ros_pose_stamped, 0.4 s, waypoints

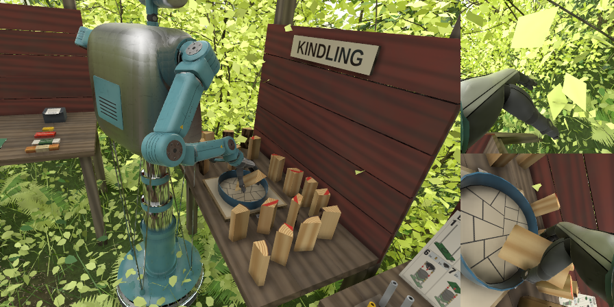R 198 -376 898, -1 -40 -92, 100 -5 1, 66, tips 15 7 124, 21 91 125, 4 83 125. L 361 501 1034, 0 0 -100, -88 -48 0, 96, tips 15 12 123, 21 -106 124, 4 -106 125. Base. Camera -546 -843 1487, 70 55 -46, 65 -76 8
right_pose: {position: {x: 0.1981, y: -0.3758, z: 0.8975}, orientation: {x: 0.709, y: 0.675, z: -0.144, w: 0.143}}
right_gripper: {position: 0.0659}
right_thumb: {thumb_x: 0.0147, thumb_y: 0.0065, thumb_z: 0.1244}
right_index: {index_x: 0.0212, index_y: 0.0915, index_z: 0.1255}
right_middle: {middle_x: 0.0037, middle_y: 0.0833, middle_z: 0.1251}
left_pose: {position: {x: 0.3610, y: 0.5012, z: 1.0340}, orientation: {x: -0.859, y: 0.512, z: 0.002, w: 0.000}}
left_gripper: {position: 0.0960}
left_thumb: {thumb_x: 0.0152, thumb_y: 0.0120, thumb_z: 0.1231}
left_index: {index_x: 0.0212, index_y: -0.1057, index_z: 0.1242}
left_middle: {middle_x: 0.0041, middle_y: -0.1062, middle_z: 0.1253}
base: {forward: 0.0000, left: 0.0000, turn_left: 0.000}

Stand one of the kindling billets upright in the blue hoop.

right_pose: {position: {x: 0.1958, y: -0.3730, z: 0.9091}, orientation: {x: 0.578, y: 0.733, z: -0.219, w: 0.284}}
right_gripper: {position: 0.0504}
right_thumb: {thumb_x: 0.0177, thumb_y: 0.0275, thumb_z: 0.1224}
right_index: {index_x: 0.0203, index_y: 0.0763, index_z: 0.1256}
right_middle: {middle_x: 0.0038, middle_y: 0.0808, middle_z: 0.1249}
left_pose: {position: {x: 0.3612, y: 0.5016, z: 1.0340}, orientation: {x: -0.859, y: 0.512, z: 0.002, w: 0.000}}
base: {forward: -0.0002, left: 0.0001, turn_left: 0.000}
